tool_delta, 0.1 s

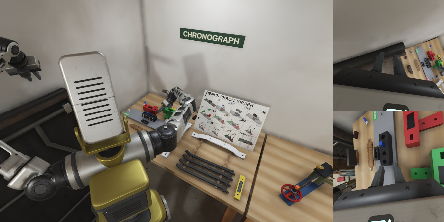R -61 786 1022, -63 77 -6, 39 39 83, 26. L -622 347 714, -24 82 52, 90 0 43, 26. Base. Camera 886, -1 61 79, 100 1 0

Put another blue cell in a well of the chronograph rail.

R471511482493482528500 L500500500 B500500500
